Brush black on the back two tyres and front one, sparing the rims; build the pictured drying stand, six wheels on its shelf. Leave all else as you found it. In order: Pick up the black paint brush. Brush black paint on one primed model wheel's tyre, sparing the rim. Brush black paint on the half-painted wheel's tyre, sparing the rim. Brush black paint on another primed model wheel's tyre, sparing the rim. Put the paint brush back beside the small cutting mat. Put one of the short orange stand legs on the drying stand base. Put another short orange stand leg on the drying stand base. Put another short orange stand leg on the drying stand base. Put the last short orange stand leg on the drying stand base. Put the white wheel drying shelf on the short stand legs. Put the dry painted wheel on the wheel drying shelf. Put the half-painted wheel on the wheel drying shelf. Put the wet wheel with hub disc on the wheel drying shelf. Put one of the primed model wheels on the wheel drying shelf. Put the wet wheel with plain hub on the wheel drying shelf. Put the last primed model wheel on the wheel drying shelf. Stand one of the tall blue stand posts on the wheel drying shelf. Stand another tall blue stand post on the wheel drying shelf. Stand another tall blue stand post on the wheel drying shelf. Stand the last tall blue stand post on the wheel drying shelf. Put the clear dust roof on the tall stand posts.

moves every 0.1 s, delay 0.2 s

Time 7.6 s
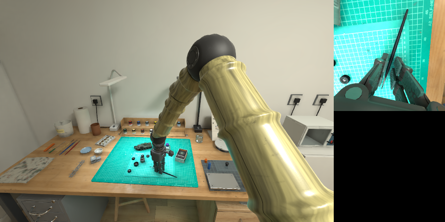C522 R490652398500600500456500410017e529499337

R500500500500500500492
R500500500500500500492
R500501500500500500493
hold
hold
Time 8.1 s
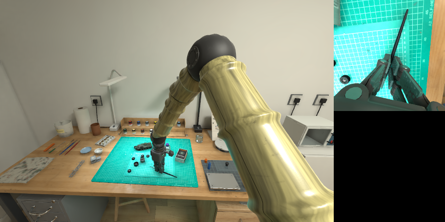C522 R490652398500600500456500410008e529499337

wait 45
Re506502503
Re517504507
R500501499e524506510
Re527507512
Re528509512
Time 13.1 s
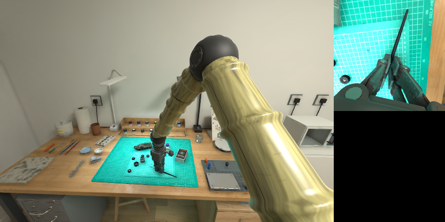C522 R490652398500600500456500410008e532499339

Re529511512
Re529512512
Re529513513
R499501500499499500500e523512510
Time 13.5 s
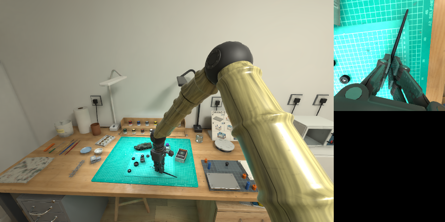C522 R489652398500600501456500410008e544502343

R498494501500494500500
R495488502500487500500
R491487504500479500500
R491491506499472500500
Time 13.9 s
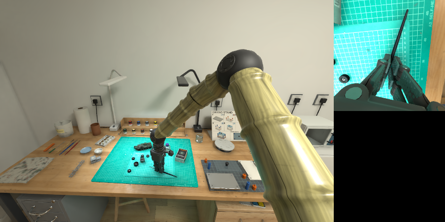C522 R489651398500600500460500409008e553506346

R489493507499469500500e514513509
R489493507500468500500e514514509
R489493507500468499500e509513508
R489492507501469498500e503510507
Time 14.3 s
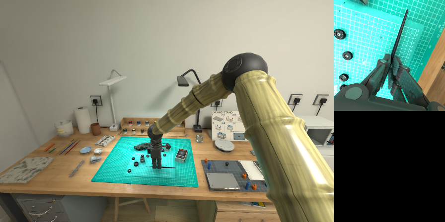C522 R485646401500600500498500400008e558509349

R489493507502469495500e495505504
R489493506504469493500e487501501
R489492507506470492500e483497498
R490492508507471492500
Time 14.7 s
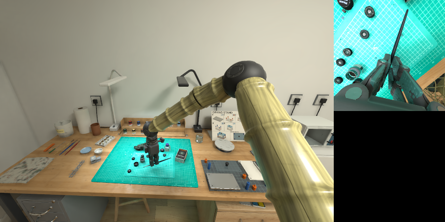C522 R480643404504600503546501411008e559514352

R490493507509471492500
R490493507511472492500e482487491
R490492507512472493500e487487490
R491492508512472495500e490486489
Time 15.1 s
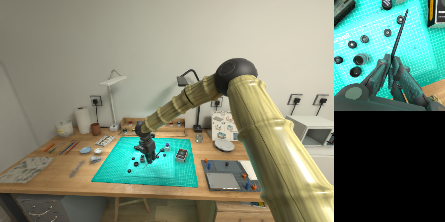C522 R476640408512598517580501441008e551511350

R490492508513471497500e492485489
R489492507513471498500e495485489
R490492507513471499500e499487490
R490493508513472501500e506491493
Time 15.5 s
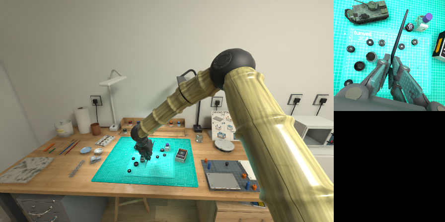C522 R471636411507591540598501481008e547505345

R489493507513472503500e516496498
R489493506513471504500e530506506
R489493506512471505500e547518514
R488494506511471507500e561533521
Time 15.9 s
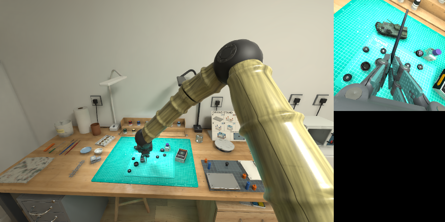C522 R466633414485581556597500525008e549501343

R486495508512472510500e571551526
R485495508513474512500
R486496507512481513500e569575524
R489497507510489512500e558577519
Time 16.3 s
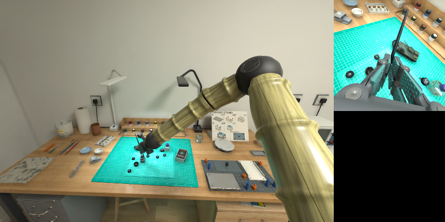C522 R460630417453568557577500564008e572513350

R494498505506494508500
hold
R500499500501500502500
hold
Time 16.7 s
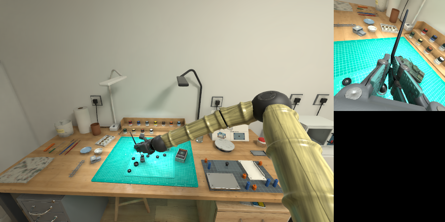C522 R456628420433551554563499578008e593539357

R501501501500500501500
hold
R499502501
R499505502e502510503
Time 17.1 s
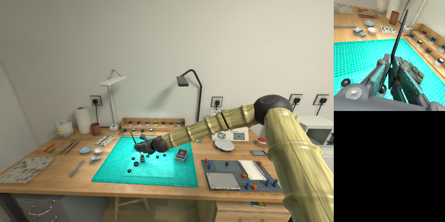C522 R456628420432550554562500578008e595541358

R501509501e506516503
R503511498e507519503
R503510496e509518502
R503509496e510516501
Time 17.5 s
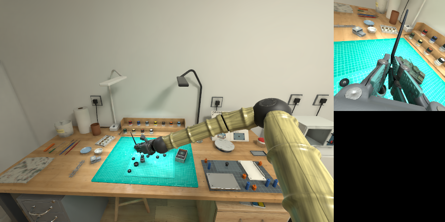C522 R456630421432550554562500578008e596545359

R503507498e506513501
Re503505500
hold
R499498499
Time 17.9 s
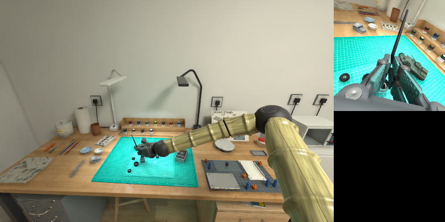C522 R458634420432550554563500578008e600552360

R496492502e500498500
R493485504e499498500
R493481501e500495499
R493479494e499491498
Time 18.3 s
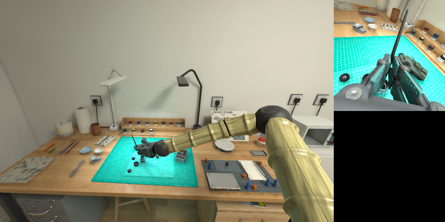C522 R457633420432549554562500578008e600552360

R486490481e496497501
R477505467e488511507
R474513462
R475514463
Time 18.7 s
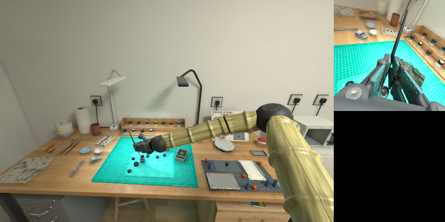C522 R453626417432550554562500578008e598550360

R481513471
R487512482
R494509492
hold
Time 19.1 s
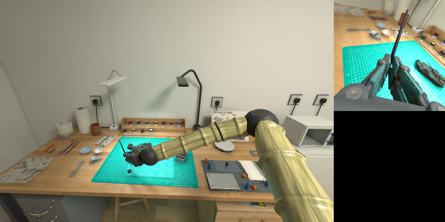C522 R443631403432550554563500578008e592558363

R500499499
hold
hold
hold
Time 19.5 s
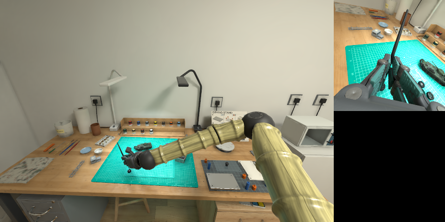C522 R441634400432549555563500578008e591560364

R499500500
R499500501
hold
R500500500
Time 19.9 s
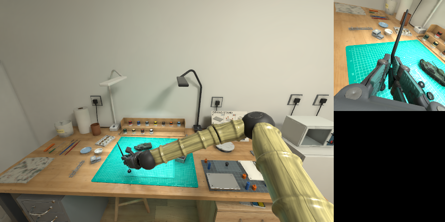C522 R441634400432549554563500578008e591560364

hold
hold
R499501498
R498501497
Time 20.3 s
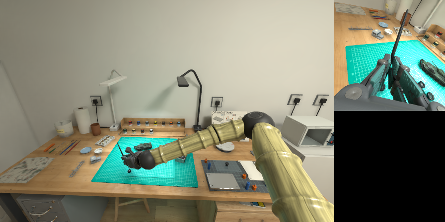C522 R441634400432549554563500578008e591560364

R499502498
R500503499
R500501499
R499497500499500500500
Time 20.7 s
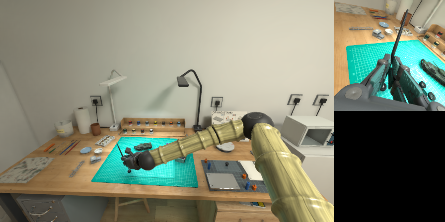C522 R441635399432549554563500578008e591561364

hold
hold
hold
hold
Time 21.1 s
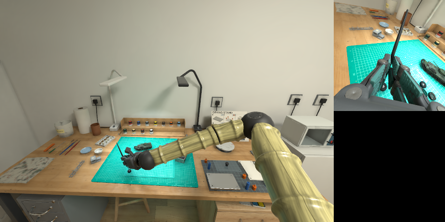C522 R441634399432550554563501578008e590560364

R499499499
R499500499
R499502499
R499503500
R500500500
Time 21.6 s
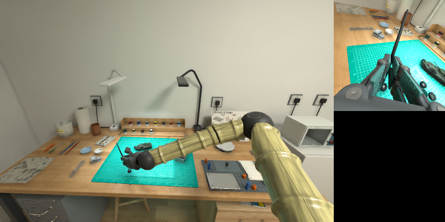C522 R441634399432550554563501578008e590560364

R500497500
hold
hold
hold
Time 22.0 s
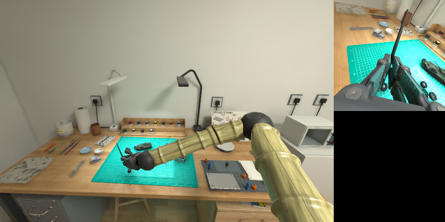C522 R440635399432550554563501578008e590560364

R499499499
R498500499
R498502500
R499503500
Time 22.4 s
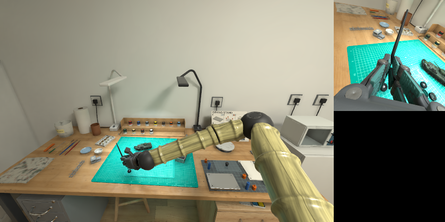C522 R440634399432550554563501578008e590560364

R500500500
R500497500
R500497500
hold
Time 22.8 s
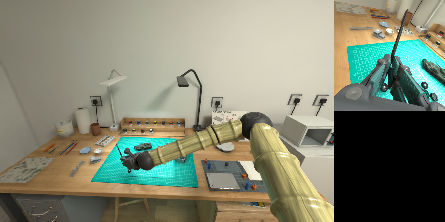C522 R440635399432550554563501578008e589561365

hold
R499500500
R498500500
R498502499
R499503499
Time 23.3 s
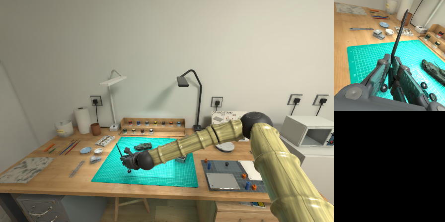C522 R440634399432550554563501578008e589560365

R500500500
R500497500
R500497500
hold
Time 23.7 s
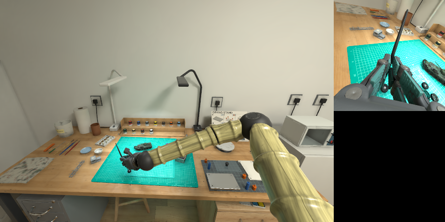C522 R439635399432550554563501578008e589561365

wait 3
R499500500
R498502500
R499503500
R500500500
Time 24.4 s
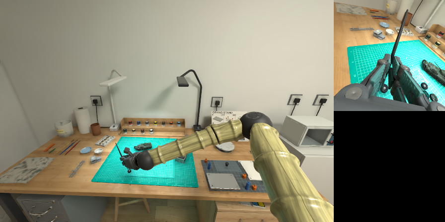C522 R439634399432550554563501578008e589560365

R500497500
hold
hold
hold
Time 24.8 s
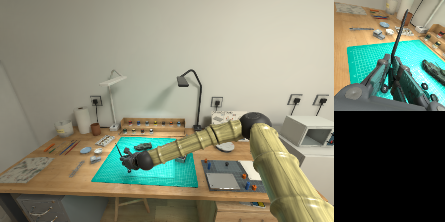C522 R439635399432550554563501578008e589561365

R500499500
hold
hold
R499500500
R498500501
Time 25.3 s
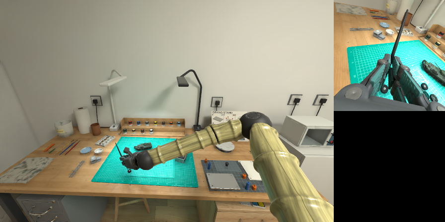C522 R439634399432550554563501578008e589560365

R498502501e496496500
R499504500e498498500
R500500499
R500497499
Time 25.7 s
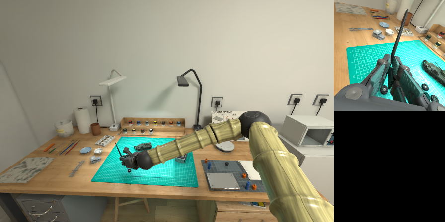C522 R439634399432550554562500578008e588559365

hold
R499499500
hold
hold
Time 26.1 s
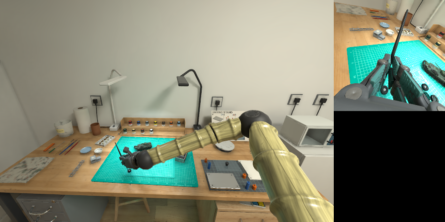C522 R439634399432550554563501578008e588559365

hold
R499500500
R499502500
R499504499
R500501499
R500497500
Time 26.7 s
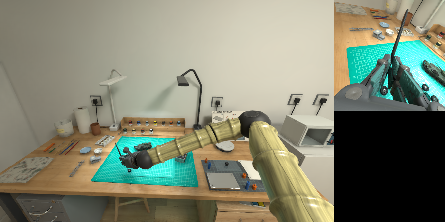C522 R438634399432550554563501578008e588559365

R500497500
hold
hold
R499500500
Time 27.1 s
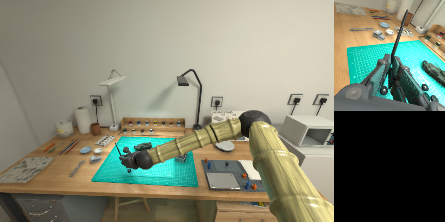C522 R438634399432550554563501578008e588559365

R498500500
R498502500
R499503500
R500500500
R500497499
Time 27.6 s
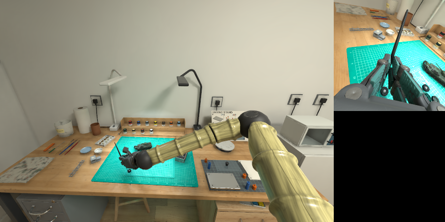C522 R438634399432550554563501578008e587559365

R500497499
hold
hold
hold
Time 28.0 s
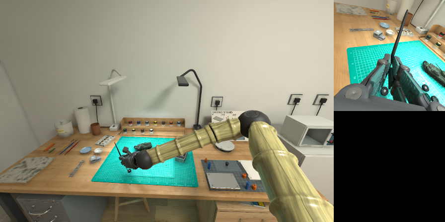C522 R438634399432550554563501578008e587559365

R499500501
hold
R499502501
R500503500
R500501500
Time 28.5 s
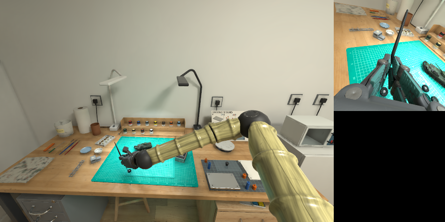C522 R438634400432550554563501578008e587559365

R500497500
hold
hold
hold
